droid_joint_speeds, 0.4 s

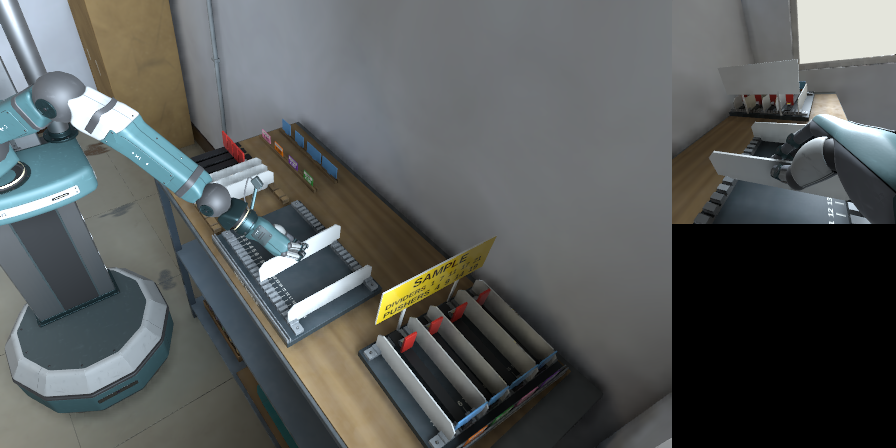R joints -40 51 78 -6 61, 632 533 109, 5 73 -68, 100 -7 -1, 0, tips 15 40 124, 24 52 125, 7 54 125. Torso joints 589. Base. Camera 1242 124 948, -53 45 -72, 59 81 7

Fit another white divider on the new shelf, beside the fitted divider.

[0.00, -0.01, 0.02, -0.01, 0.00, 1.00, 0.000, 0.000, 0.000, 0.000, 0.000, 0.000, 0.000, 0.000, 0.000, 0.000, 0.150, 0.000, 0.003]
